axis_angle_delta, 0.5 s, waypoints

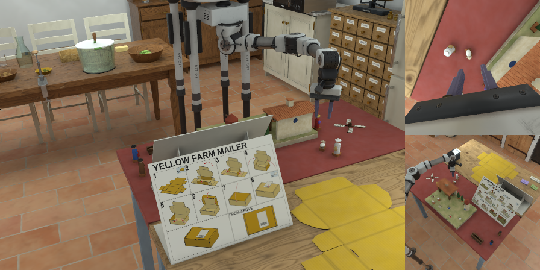R 900 72 156, -1 -1 -100, -70 -71 2, 38. Base. Camera 2069 -922 847, -82 33 -46, 40 92 -5

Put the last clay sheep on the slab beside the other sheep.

position: 1.5 0.0 -9.8; rotation: 0.14 -0.18 -0.97 2.8
base: 0.0 0.0 0.0
